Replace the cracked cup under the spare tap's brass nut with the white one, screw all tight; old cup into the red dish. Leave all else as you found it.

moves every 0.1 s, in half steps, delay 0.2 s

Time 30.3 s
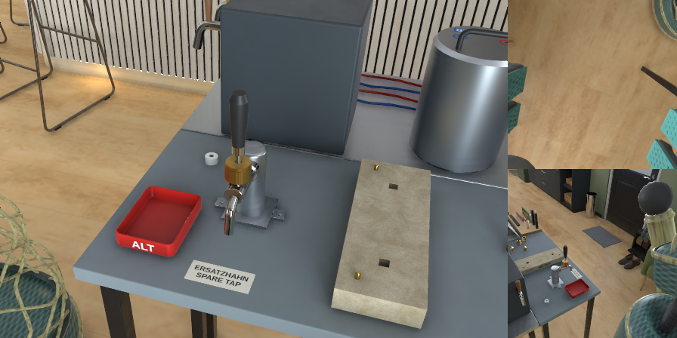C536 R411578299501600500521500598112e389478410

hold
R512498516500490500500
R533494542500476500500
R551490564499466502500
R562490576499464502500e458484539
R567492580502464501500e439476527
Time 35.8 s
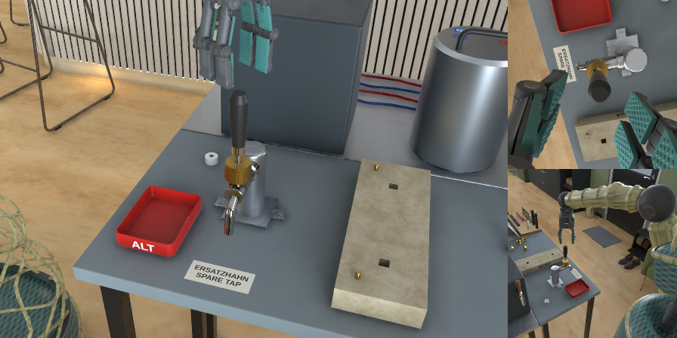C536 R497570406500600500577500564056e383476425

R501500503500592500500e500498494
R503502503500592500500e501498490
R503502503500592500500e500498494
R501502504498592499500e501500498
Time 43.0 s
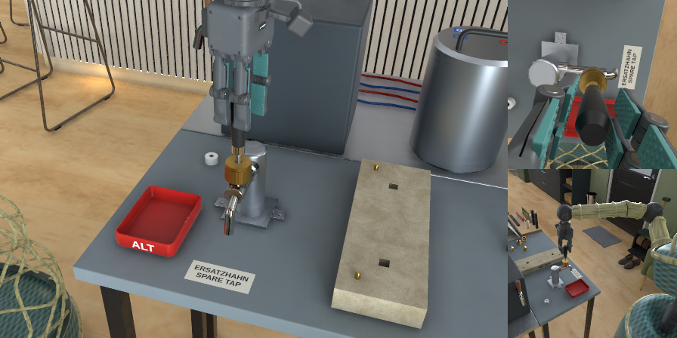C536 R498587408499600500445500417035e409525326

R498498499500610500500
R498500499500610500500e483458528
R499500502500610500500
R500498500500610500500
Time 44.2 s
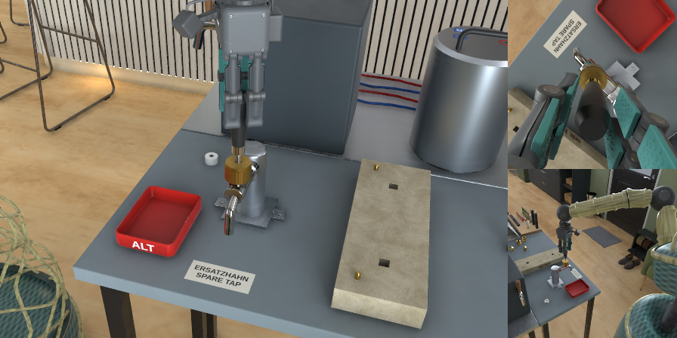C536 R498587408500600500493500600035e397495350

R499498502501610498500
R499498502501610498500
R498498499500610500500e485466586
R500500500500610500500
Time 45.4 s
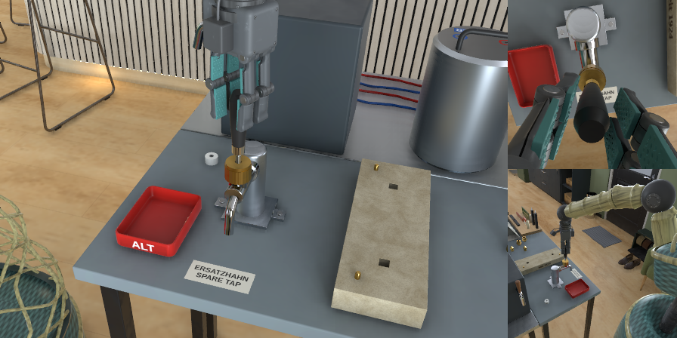C536 R498587408500600500567500425035e389477405

R499500502500560500500
hold
hold
R500500500500498500464
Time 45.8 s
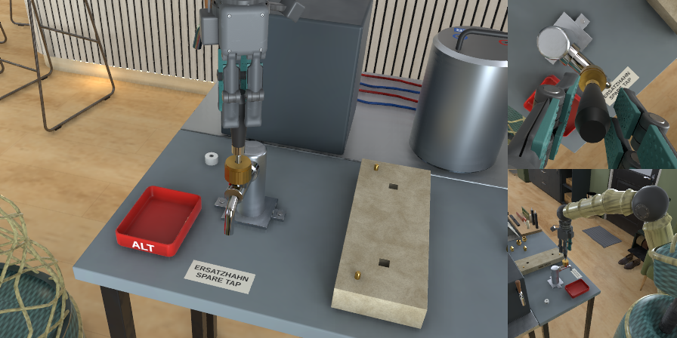C536 R498587408500600500515500401035e389479423

hold
hold
hold
R500500500500490500500
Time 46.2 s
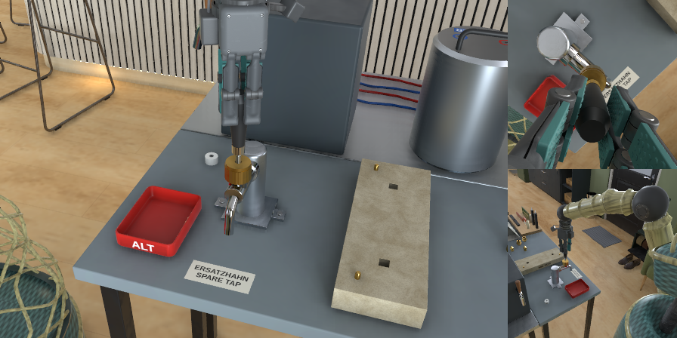C536 R498587408500600501515501401023e389479423

R500500500500450500500
R500500500500410500500e499488418
R500500500500392500500
R500500500502390501500e502496394
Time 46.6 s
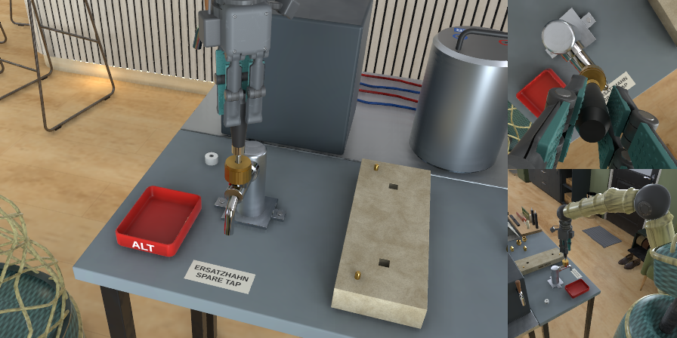C536 R498587408500600500539500408022e388478419

R500500500501390503500
R500500500501390503500e507510391
R500500500501390503500
R500500500502390501500e511522392
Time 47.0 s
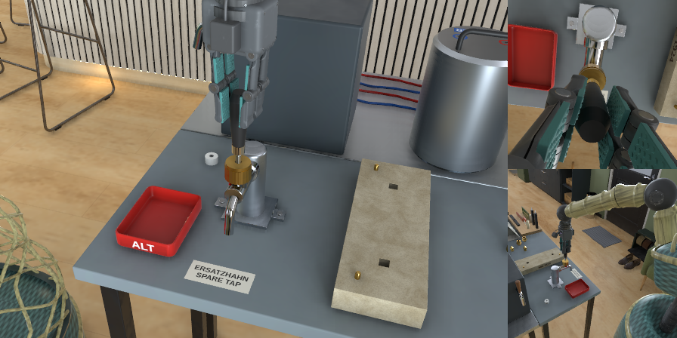C536 R498587408500600499594499467022e389477399

R499500502502390501500
R500500500501390503500
R499500502501390503500e519538407
R499500502501390503500
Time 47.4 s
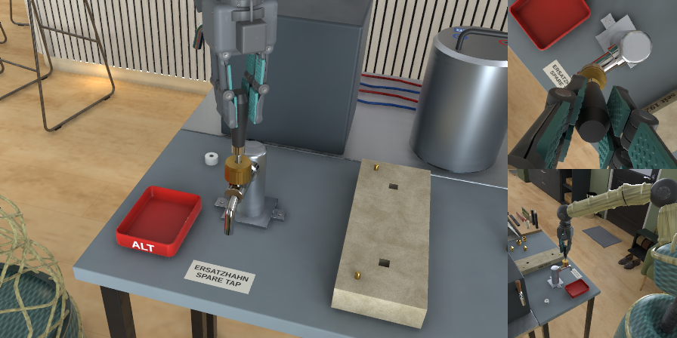C536 R498587408501600500588500547022e391481377

R500500500501388503500e520544416
R501500503500388500500
R501500503500390500500e521548427
R501500503502390501500
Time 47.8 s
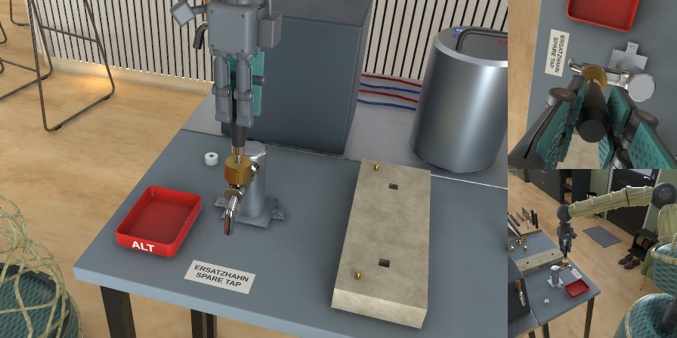C536 R497587408500600499525501597022e394489359

R501500503501390503500
R501500503499390502500e522552444
R501500503500390500500
R501500503502390501500
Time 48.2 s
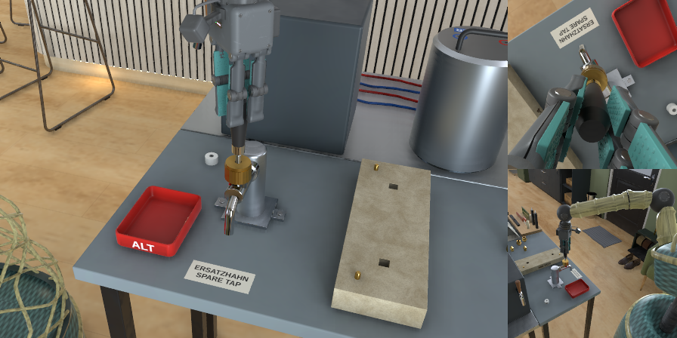C536 R497587408500600499446501584022e399499345

R501500503501390503500e522550457
R501500503499390502500
R501500503499390502500e520550464
R501500503499390502500
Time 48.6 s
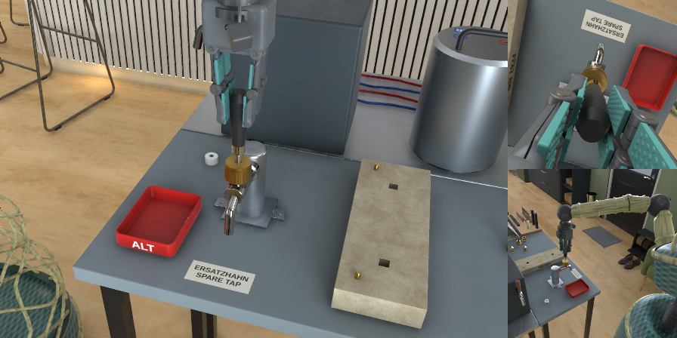C536 R497587408500600500401500517022e403510335

R501500503499388502500e519546473
R501500503499388502500
R501500503499390502500e517544478
R501500503499390502500
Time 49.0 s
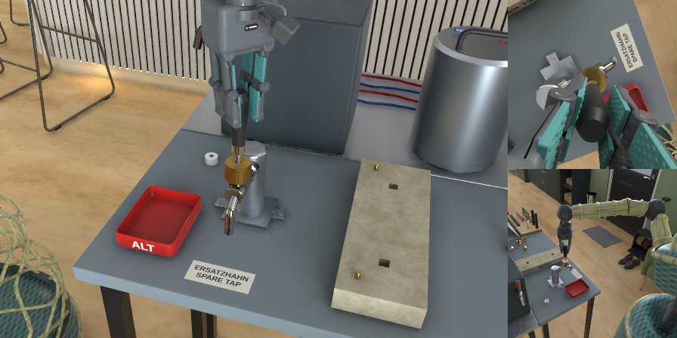C536 R497587408501600500421500439022e407519328

R501500503499392502500e517540485
R501500503499394502500
R501500503499394502500e516536488
R499500502497398501500
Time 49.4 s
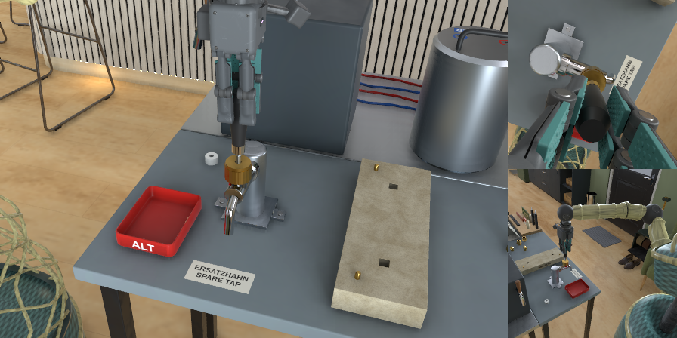C536 R497587408501600500490500401022e410528324

R499500502497434501500
hold
R501502503500496500500
hold
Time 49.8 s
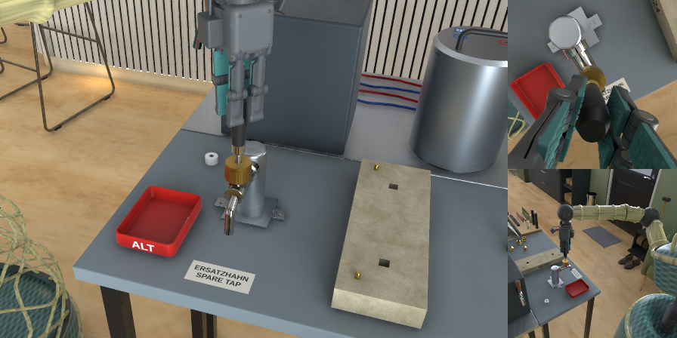C536 R497587408500600500547500412022e412534321

hold
R501502503500500500513
hold
hold
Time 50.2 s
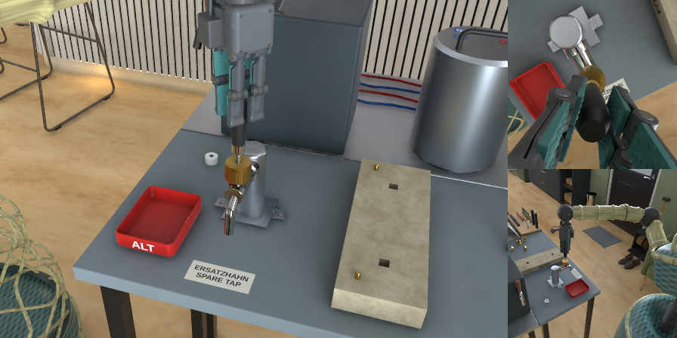C536 R497587408500600501547500412022e413534321

hold
R497498503500506500500e502502501
R497498501500540500500e499492504
R500500500500580500500
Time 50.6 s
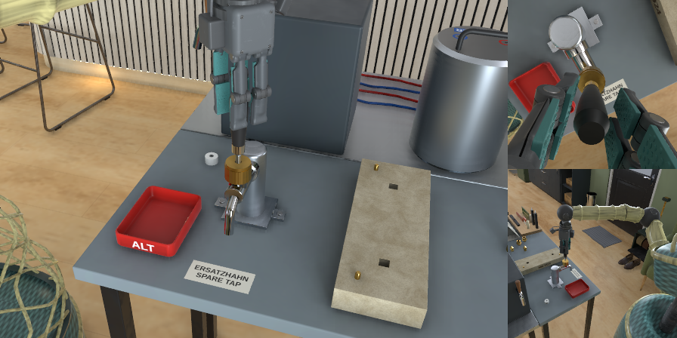C536 R497587408500600501547500412036e413534322

R499500502500600500500e489466513
R499500502500604500500
R500500500500608500500e484464516
R500498500502610501500
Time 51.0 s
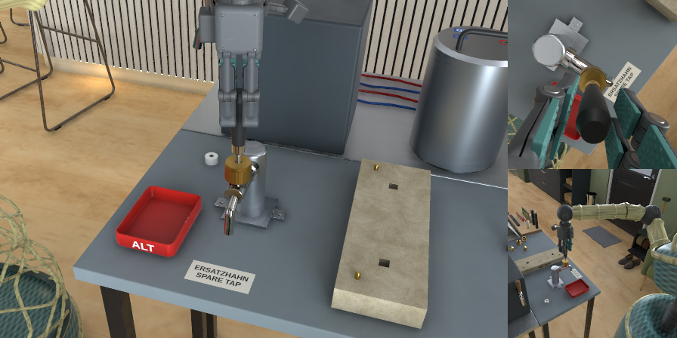C536 R497587408500600500490500400035e411530323

R499498502503610499500e484462518
R500498500501610498500
R500500500500610500500e484458524
R500500500500610500500
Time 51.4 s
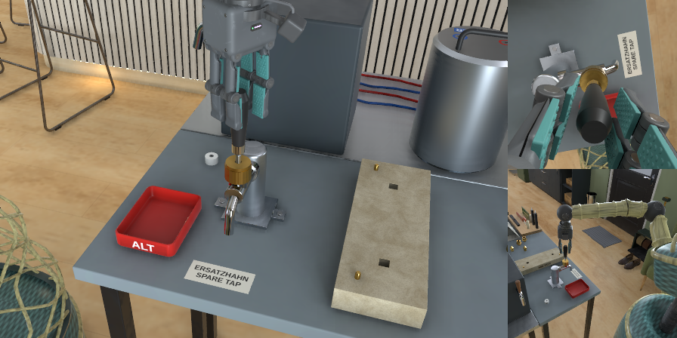C536 R497587408500600501421500439035e408522327

R499500502500610500500e485458529
R499498502500610500500
R500498500500610500500e480456536
R500498500501612498500
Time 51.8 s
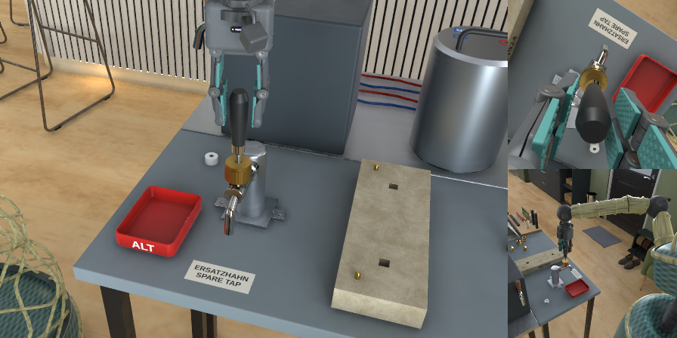C536 R497587408500600500401500517035e404513333

R500498500501612498500e480452542
R499498502500610500500
R499500502500610500500
R500500500500610500500e480456557
